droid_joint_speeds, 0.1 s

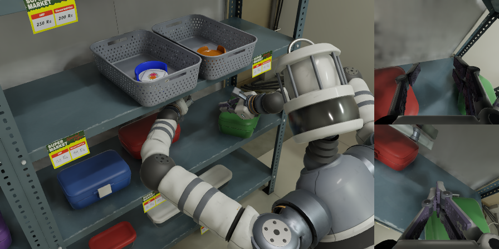R joints 153 43 80 122 41 73 56, 628 -125 133, 86 6 -51, 32 -84 43, 0. L joints 148 22 71 70 107 8 25, 759 -19 146, 67 -68 -31, -53 -72 44, 66. Torso joints 55. Camera -116 599 834, 64 -48 -60, -61 -79 -2

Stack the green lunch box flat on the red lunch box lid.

[-0.07, 0.52, -0.02, 0.43, -0.10, 0.30, 0.52, 1.00, -0.39, -0.18, 0.39, 0.03, 0.10, 0.01, -0.17, 0.45, 0.000]
